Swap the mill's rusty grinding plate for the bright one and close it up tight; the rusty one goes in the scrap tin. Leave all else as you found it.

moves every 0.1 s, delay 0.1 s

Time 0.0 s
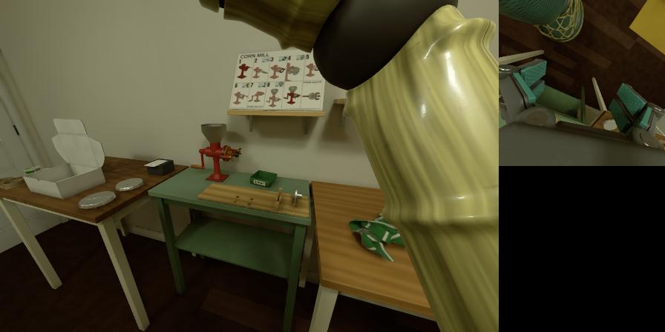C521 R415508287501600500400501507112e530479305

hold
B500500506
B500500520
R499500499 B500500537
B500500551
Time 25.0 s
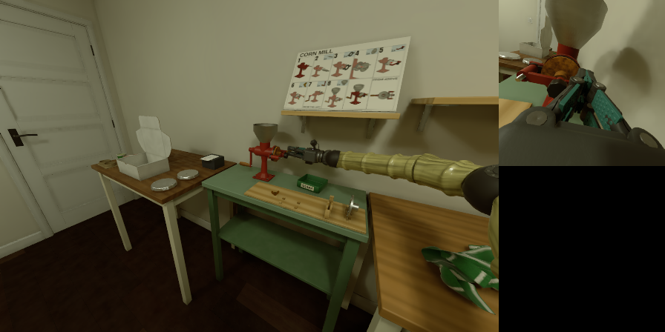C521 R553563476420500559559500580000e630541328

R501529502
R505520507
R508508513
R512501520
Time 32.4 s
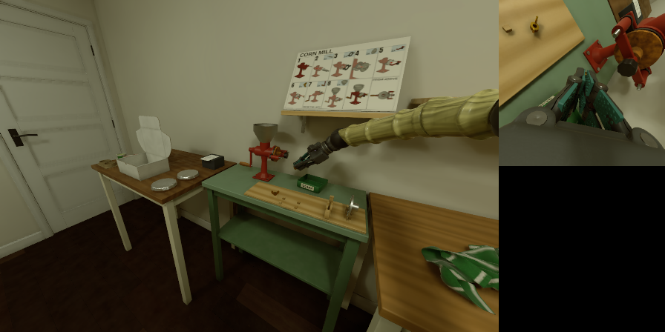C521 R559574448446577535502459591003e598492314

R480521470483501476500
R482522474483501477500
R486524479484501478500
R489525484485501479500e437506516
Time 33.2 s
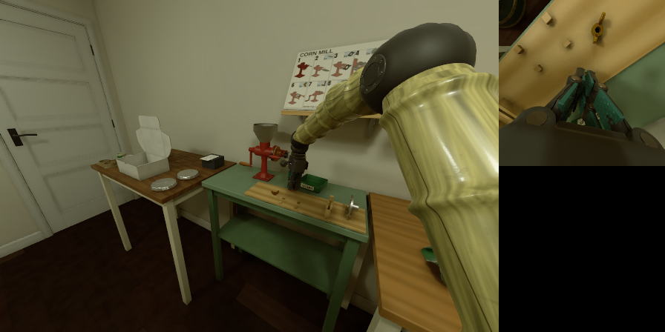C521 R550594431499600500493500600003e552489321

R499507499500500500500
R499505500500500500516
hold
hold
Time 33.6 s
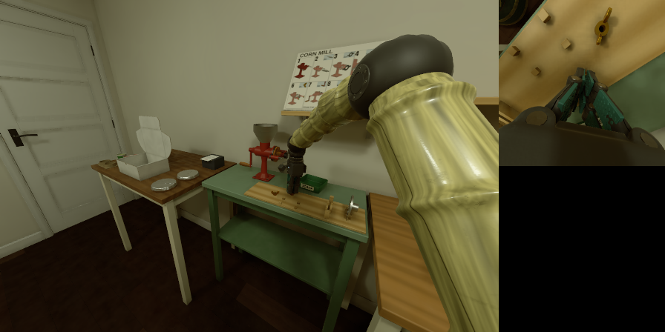C521 R550596432501600500493500600015e551490322

hold
hold
hold
hold
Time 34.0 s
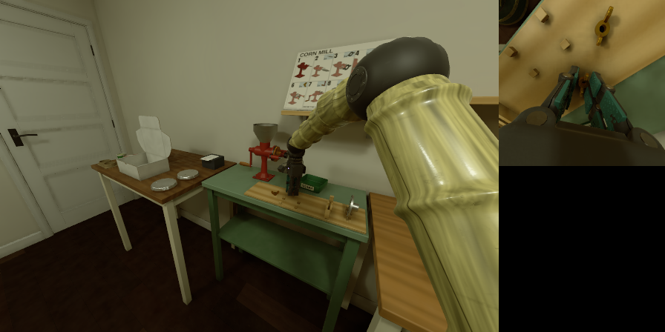C521 R550597432500600500493500600022e551490322

hold
hold
R500495500500500501500
R500489500501501502528
R500482501502502506500
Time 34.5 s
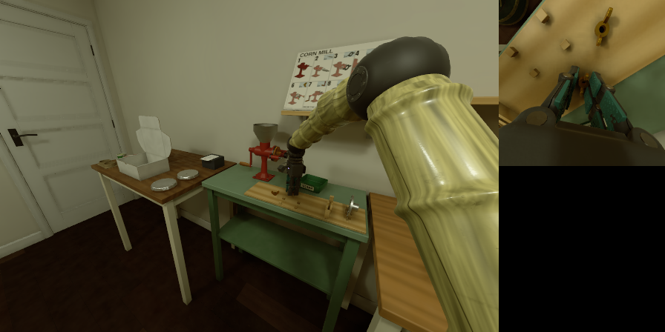C521 R550595432499600500493500600023e553489321

R501478502503503511500
R503477505504505517500
R505479508505507521500
R507481511505507523500
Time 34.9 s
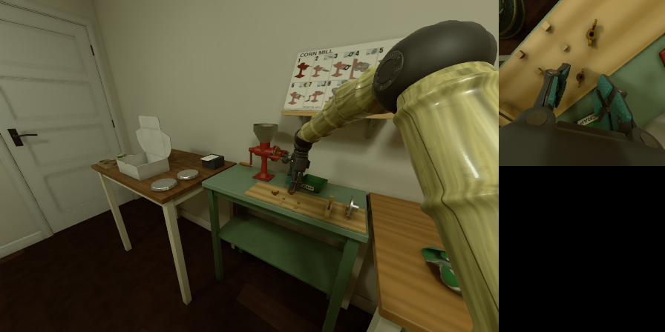C521 R550586433481598505500494600050e568487318

R508482513506507523500
R509482516506507524500
R510482518506507524500
R511484520506508524500
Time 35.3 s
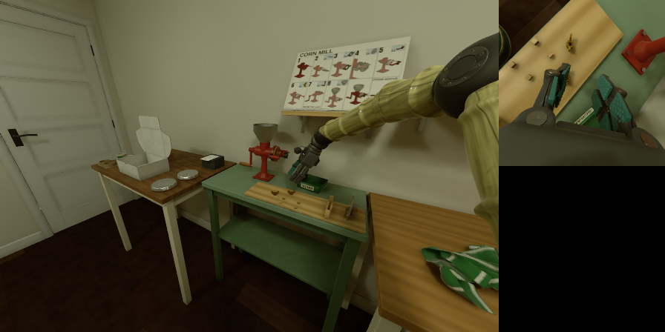C521 R554578440450585517513489598050e592492316

R511483521506508524500
R510484521506507524500
R509486522506507524500
R508488522506508524500
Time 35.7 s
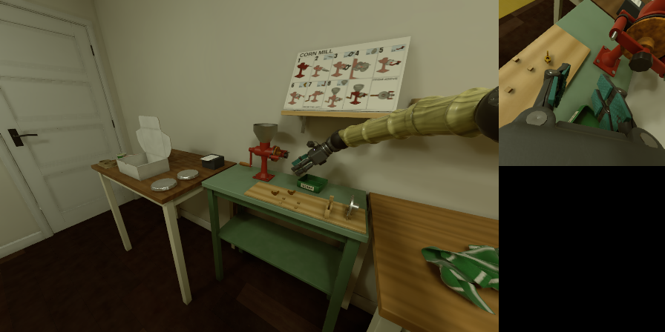C521 R558571449426561530528488595050e611504317

R505488521506508524500
R502489520507507524500
R500491519507507524500
R498494517506508523500
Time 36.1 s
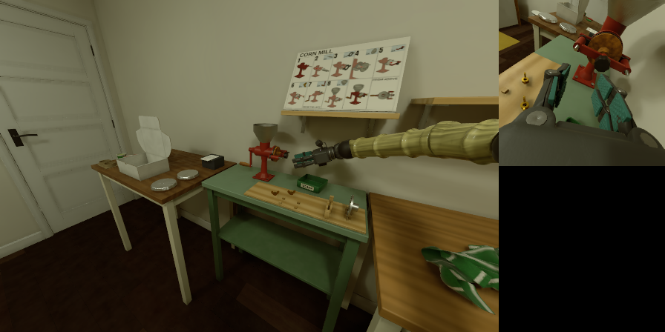C521 R559566458414530542542493591050e626519319

R496495513505507521500
R494496509504505516500
R495498506503504511500
R497499502502502506500
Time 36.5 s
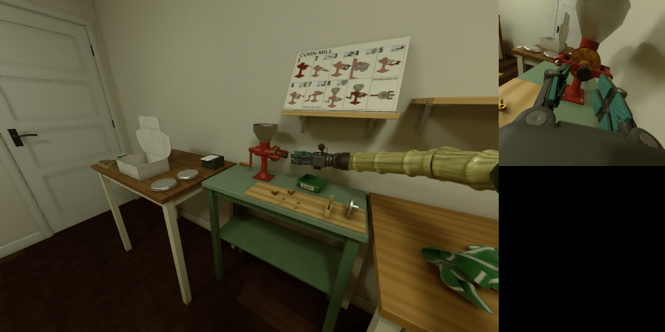C521 R557565463414504551551500586050e633532321

hold
hold
R499500500
hold
hold
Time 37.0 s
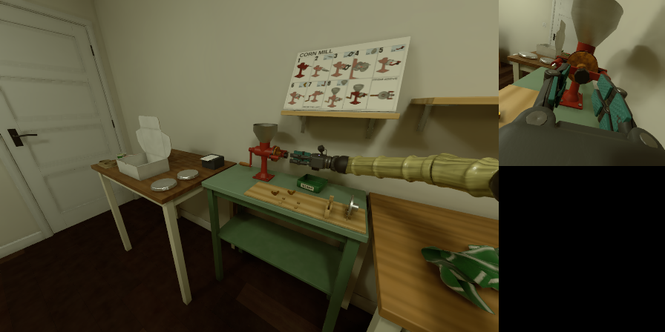C521 R557565464414500552552501586050e634534321

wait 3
R492499504
R484499509
R481500511
R482500510
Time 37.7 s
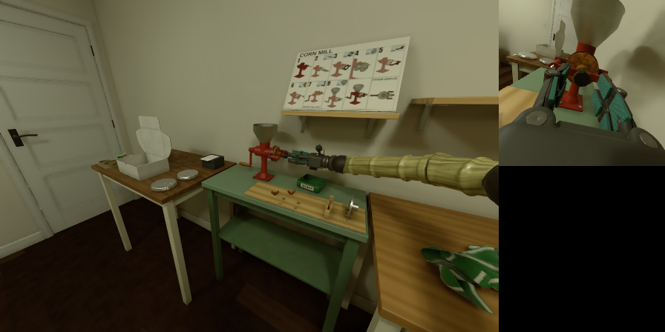C521 R553564466414500552552501586050e630534324

R489500507
R494500504500501500460
R497500501500500500460
R499499499500500500460
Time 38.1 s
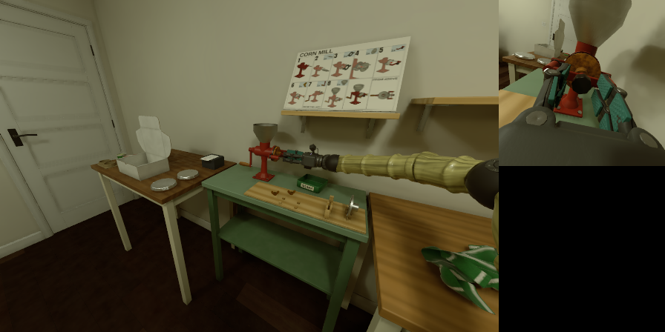C521 R549564469415500552552501585038e628534326

R499500499500500500470
hold
hold
R503500497
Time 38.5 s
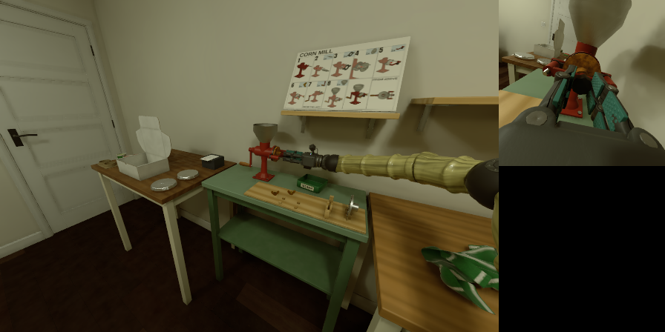C521 R549564469415500552552501585029e628535326

R508500494
R516500490
R521500487
R524499484500500499500
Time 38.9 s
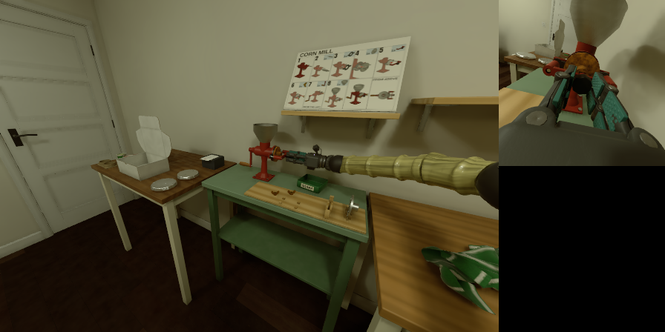C521 R555565465415500552552501585030e633534322

R523499482499499497500
R520499478497497492500
R515501474495496486500
R508502466494495481500
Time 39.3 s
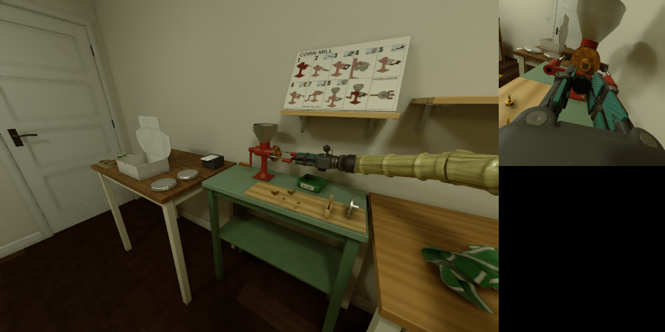C521 R564565456414512549549498587029e637526314

R501504458492494477500
R495506452491494475500
R492506448491494475500
R491506448491494474500
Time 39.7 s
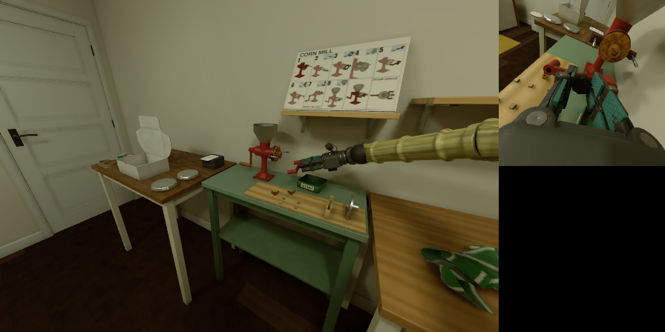C521 R564569435421547539540493591029e628501301

R492506451490494474500
R494507458490495474500e445450481
R496506466491495474500
R500506475490496475500
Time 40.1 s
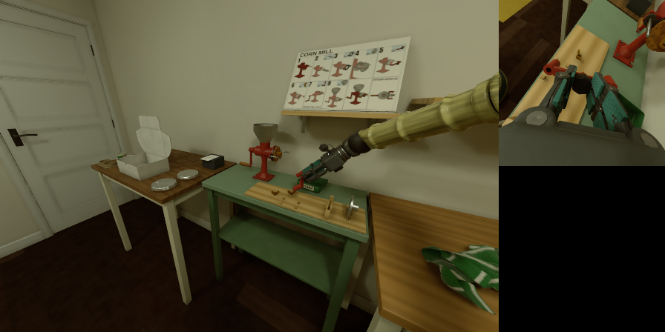C521 R563572417442577526530491595029e606480292

R502506482490496475500
R503508489490496474500
R504510494490497475500
R504513497490498476500
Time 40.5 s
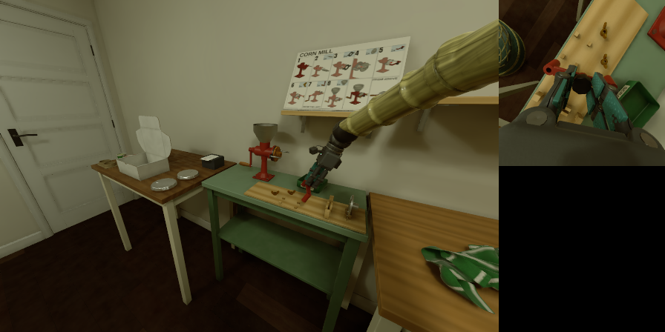C521 R565575411473596511523496597029e577471295

R504516499491497478500
R502518500494498483500
R500519500496499489500
R500515500498499494500
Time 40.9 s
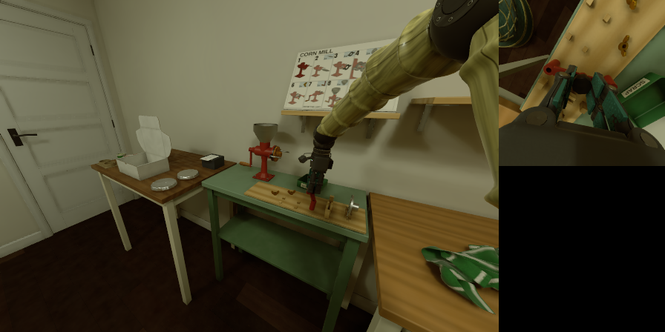C521 R567583410498600501520500598029e557473302

R499510500
R499506499
R499506499500500500520
hold
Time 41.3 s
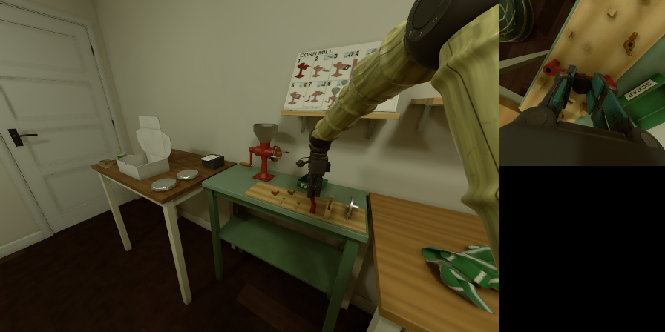C521 R566585410500600500520500598036e555474304

hold
hold
hold
hold
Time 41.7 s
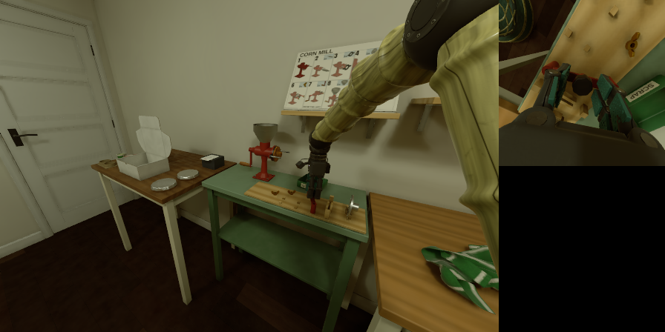C521 R566586410500600500520500598050e555474304

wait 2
R500494500
R500487501501500501500
R499477504505500503500e512492487
R499472508509499505500
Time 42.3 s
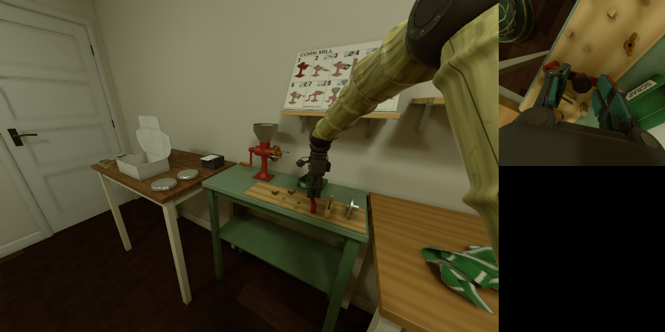C521 R566582411499600501520499598050e558473301

R499471518515499509500
R498475529520499512500
R497480541523499513500
R496485550523499514500
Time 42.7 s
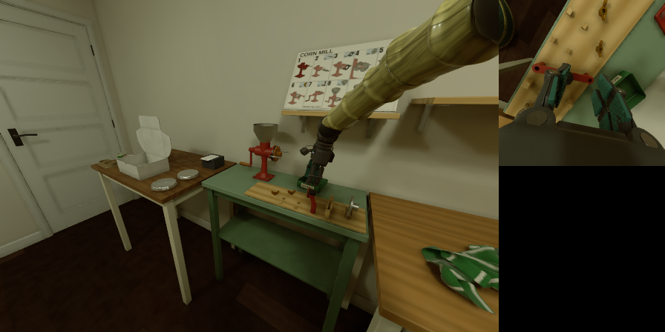C521 R565570421485596525520478596050e572470295

R493490558524498514500
R491493562524498514500
R488495560524499514500e557537524
R485497557524499514500e560545526
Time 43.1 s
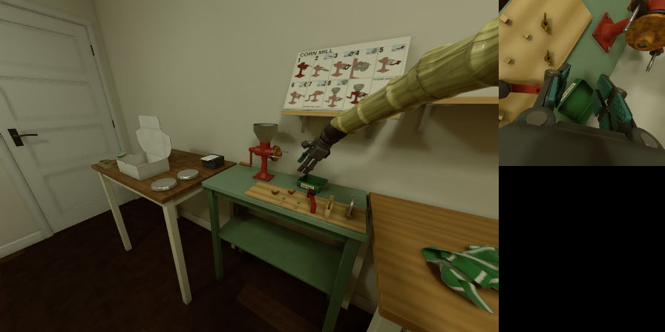C521 R561566446466577554524452584050e593482304

R483499550524499514500e561552526
R483499541522499513500e559557524
R486498528517500510500
R491498516512500507500
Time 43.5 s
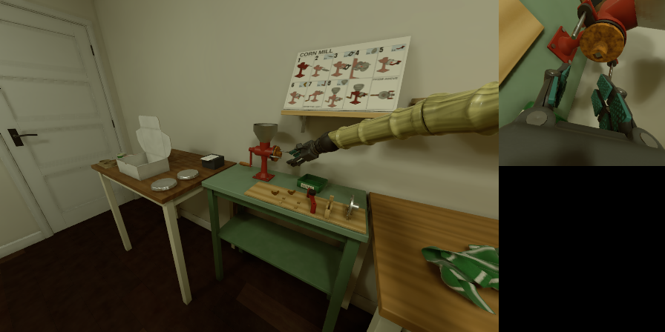C521 R553566466453549573534434567050e614503314

R494498506507500504500
hold
hold
hold
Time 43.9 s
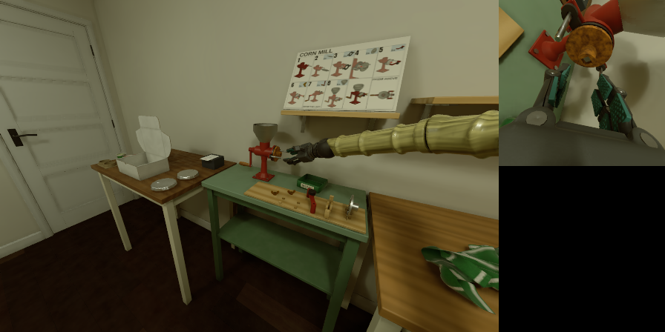C521 R552566469451541577537430561050e619508316

hold
hold
hold
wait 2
R492500505
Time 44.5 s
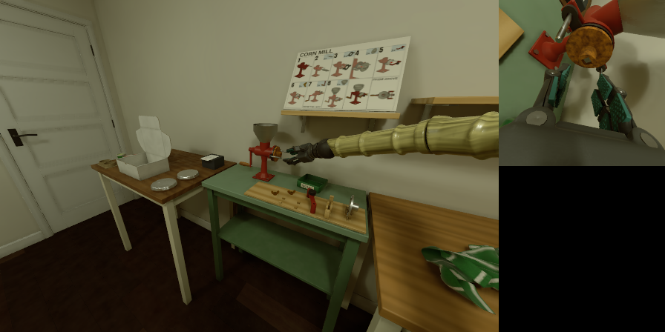C521 R552566469451541577537430561050e620509316

R484500509501500499500
R480501511
R482500510
R489500507
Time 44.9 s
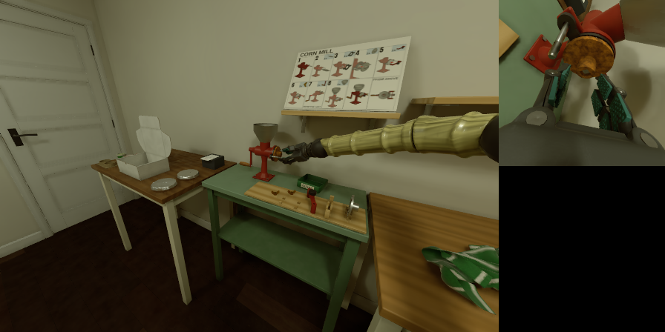C521 R544566473451541577536429560050e613509320

R494500503500500500460
R498499501500500500460
R499499500500500500460
R499500500500500500462
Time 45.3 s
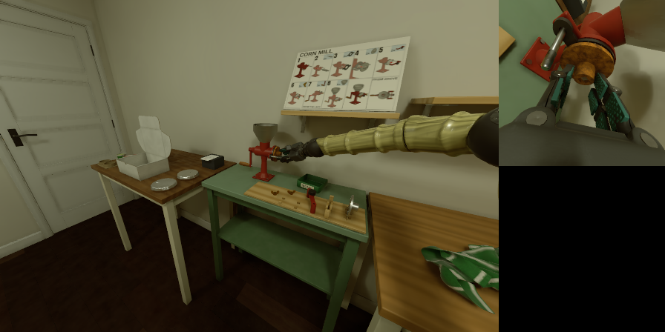C521 R543566474451541577537429561031e612509321

hold
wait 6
R503500497
R508500494
R516500490
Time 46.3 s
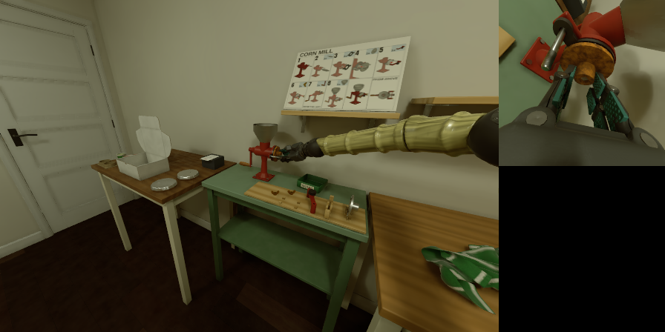C521 R544566473451541577537429560031e614509320

R522500487500499499500
R524500486501497496500
R522500487503495492500
R517499491504491486500
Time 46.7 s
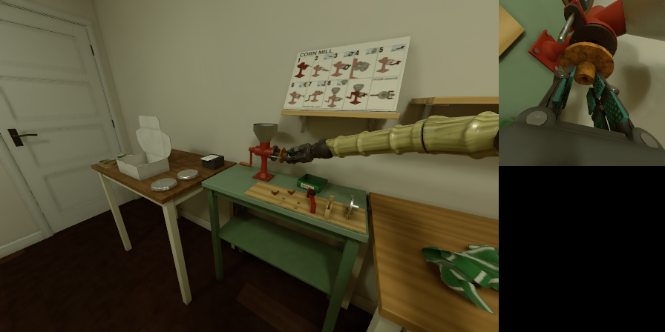C521 R553567468451542576532427561031e621508314

R515500495505489481500
R514504499505489478500
R514505500504490477500
R515505499503492476500
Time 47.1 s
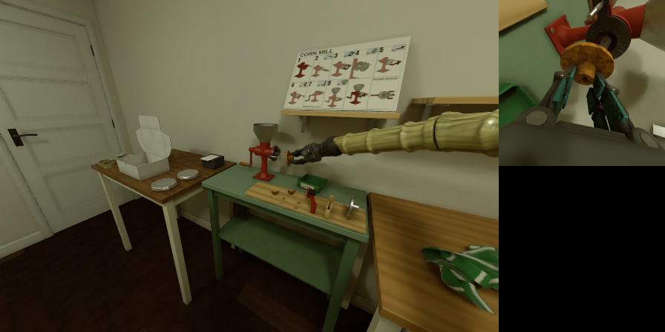C521 R560568466452551571499418558031e618505313

R515505498502493475500
R517507497500494474500e469478500
R519507496498495473500e464477500
R519507494496496474500
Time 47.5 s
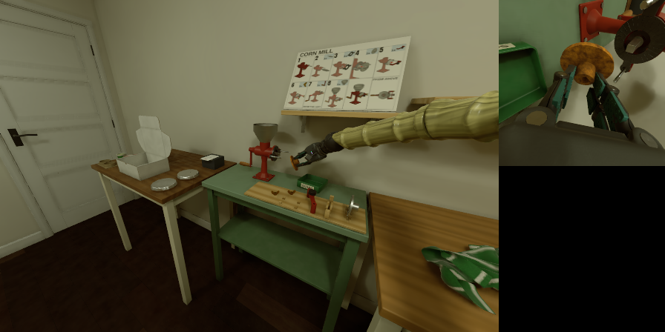C521 R568572465467566568462425554031e606496313

R519506493495496474500
R518506492495496474500
R517507492494497473500
R515508493493497474500
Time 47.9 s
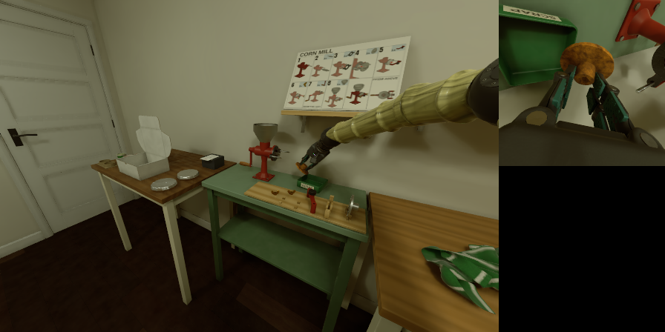C521 R577575462491578562432450554031e586488314

R512508494492497474500
R510508495492496475500
R506508496492496477500
R503506498494498483500
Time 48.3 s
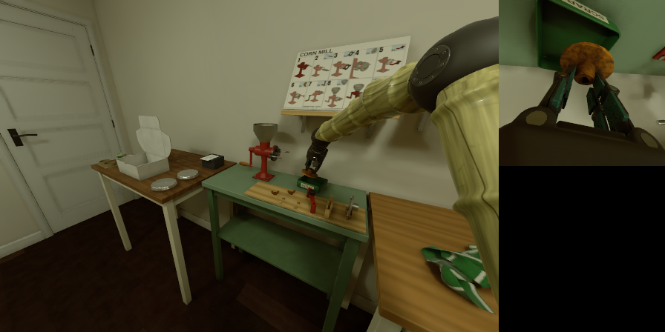C521 R583578460519583553416485553031e566487318

R501504499496499489500
hold
R500500499500500498500
R500499499
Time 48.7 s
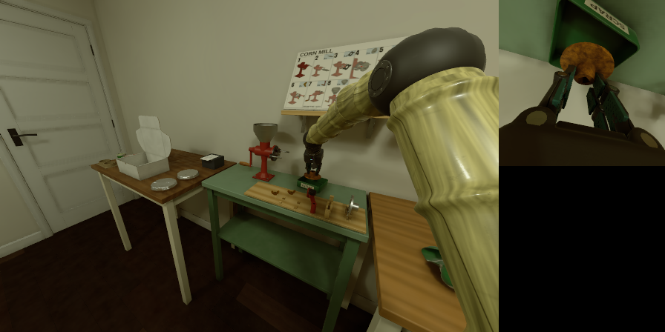C521 R584580460530582549415500552031e558488320

hold
hold
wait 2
R500498499
hold
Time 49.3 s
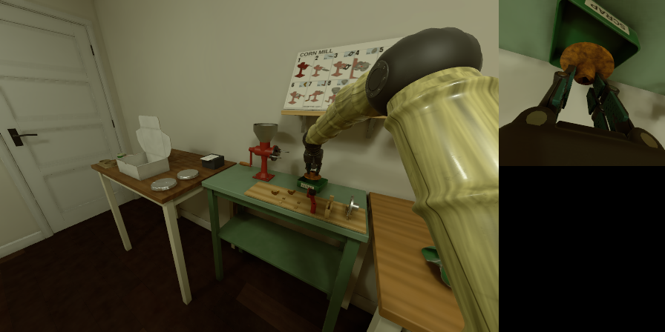C521 R584580459530582549415500552031e558488320

hold
hold
R499508500
R499518500
R499526500e501507508
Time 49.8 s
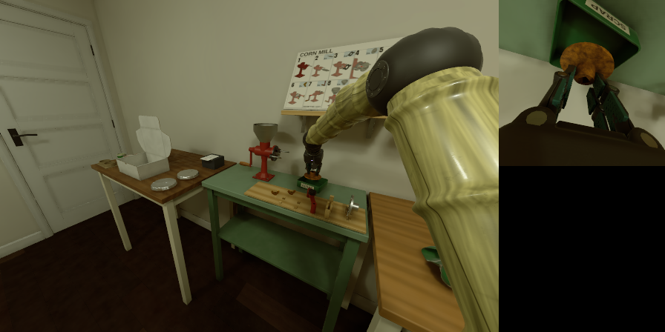C521 R584583460530582549415500552031e558489322

R499526499e501508508
R500521498e498507507
R499515499e498505505
R499507499e499503503
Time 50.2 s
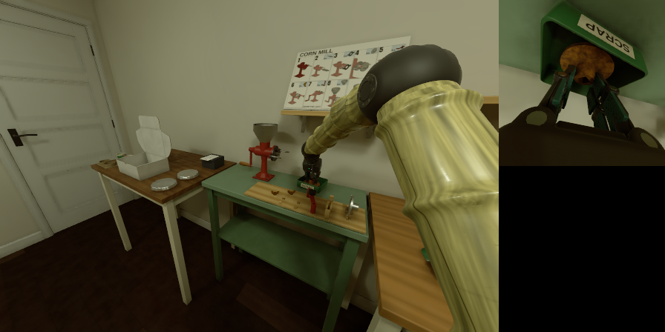C521 R584593459530582549415500552031e557492324

R499504499500500500516e499502501
Re500501501
hold
hold
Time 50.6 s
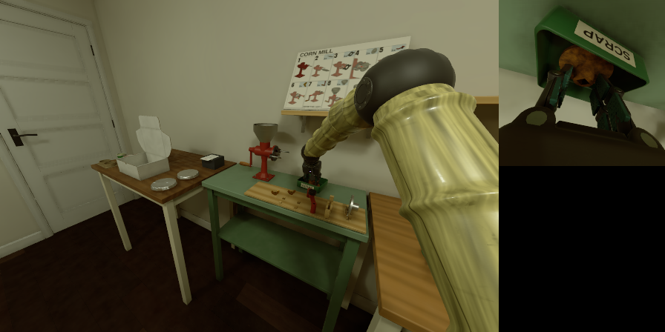C521 R584595459530581549415500552048e557493325

hold
hold
R499495498
R498488496500500501500
R497479493500502503500
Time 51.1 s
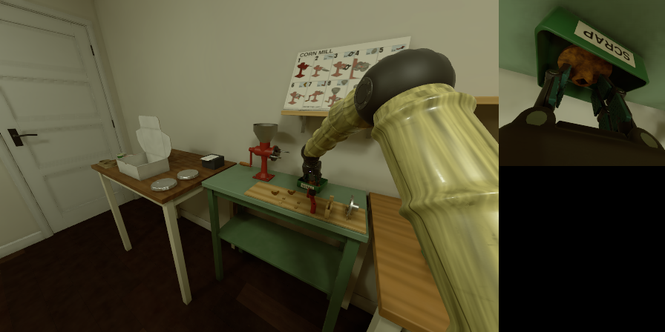C521 R583594459530582549415500552048e557491323

R499473489500504505500
R504473483500508510500
R510476476501512515500
R518480468501514519500
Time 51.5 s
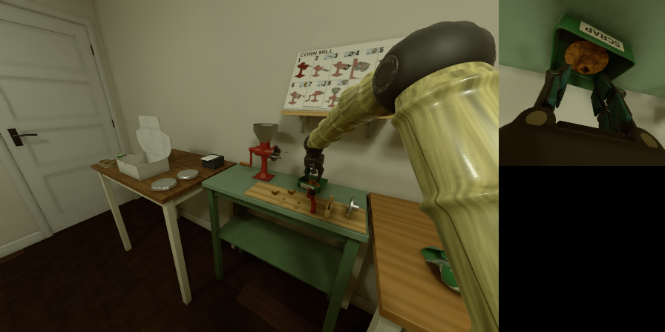C521 R584583453525585547420490560048e564484315

R525483461500514520500
R530485455500514521500
R532488452500513521500
R532492450500512521500
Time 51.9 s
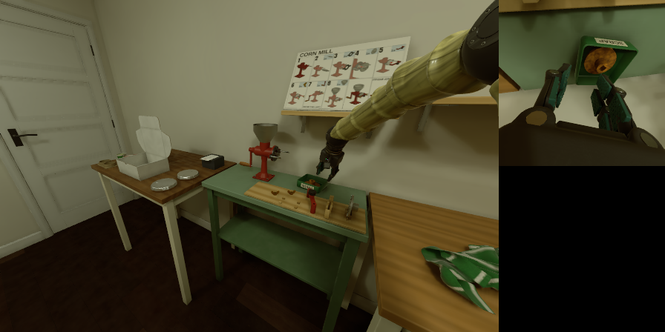C521 R595576435509589544441469574048e585475298

R532495448499512522500
R530498449498511523500
R528501450497511523500e566509450
R523504453497511524500e563515452
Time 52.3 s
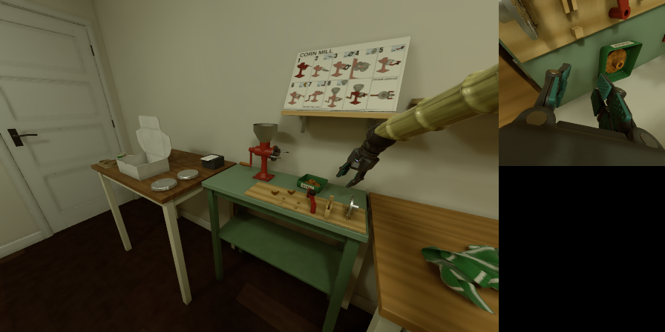C521 R609574413487589544468454583048e612475276

R518507456496510525500
R513509461495509524500
R510511466495509524500
R505512470495510524500
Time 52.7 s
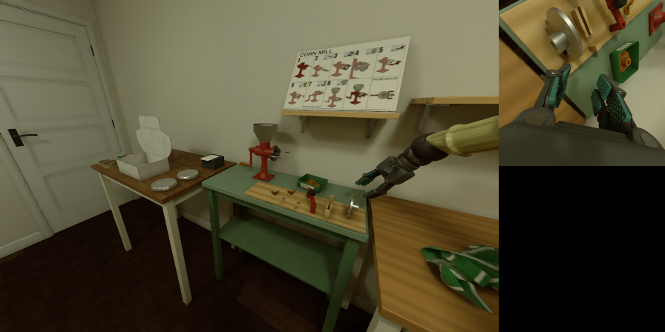C521 R616577395462582543498453588048e635483259

R502513474494510525500
R498513479493509524500
R496513484493509524500
R494512488493509524500e532534487
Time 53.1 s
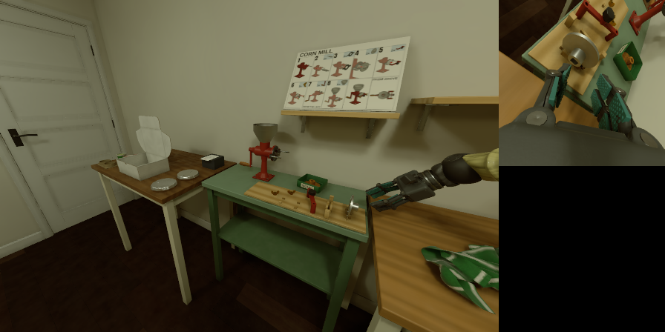C521 R616583385441568543527466590048e651496250

R493511492493509523500e530534489
R492510495493509522500
R491507498493508520500
R493505500495506515500
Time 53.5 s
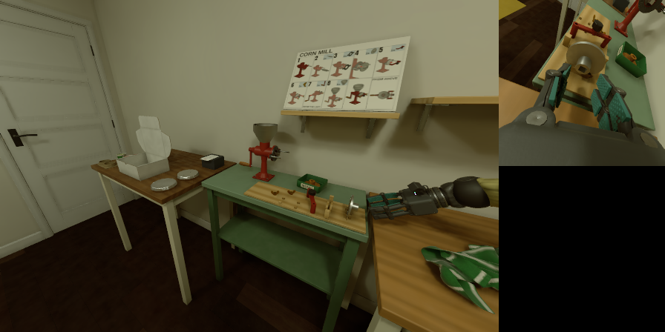C521 R613588382427550546548489587048e662509246

R495503500497504510500
R497501500498502505500
hold
R499499500500500500500
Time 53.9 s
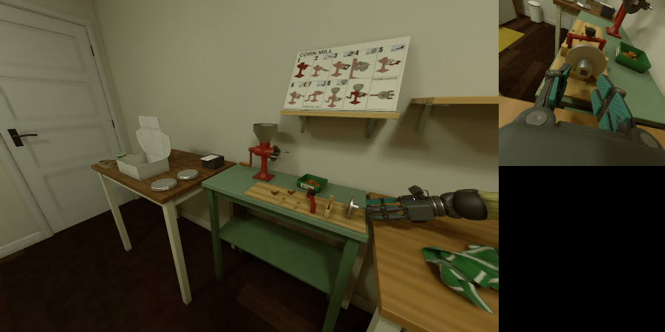C521 R611589382423542548553500585048e664513246

hold
hold
hold
hold
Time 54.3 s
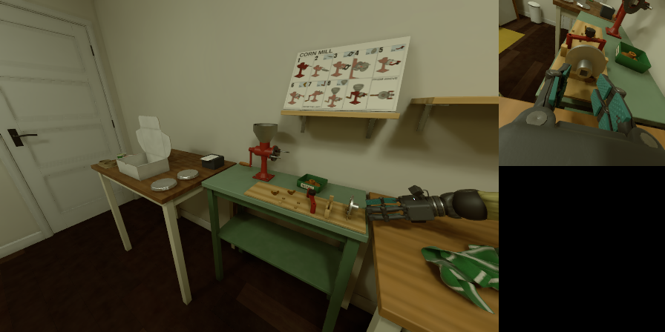C521 R612589382423542548553500585048e664513246

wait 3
R499500500
hold
R499500501
hold
hold
R493504504501500501500
R486508510
